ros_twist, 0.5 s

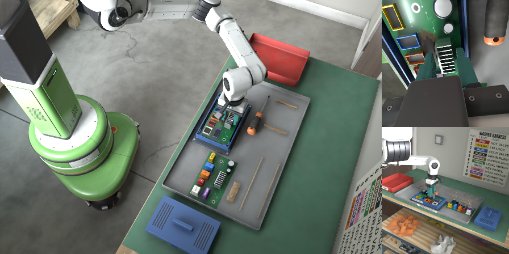R 738 -37 61, 0 0 -100, 98 -22 0, 36. Base. Camera 770 -750 1187, -13 49 -86, 97 24 -1

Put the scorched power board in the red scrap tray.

twist: {linear: {x: 0.000, y: 0.000, z: 0.000}, angular: {x: 0.00, y: 0.00, z: 0.00}}
gripper: {position: 0.000}
cmd_vel: {linear: {x: 0.000, y: 0.000}, angular: {z: 0.000}}
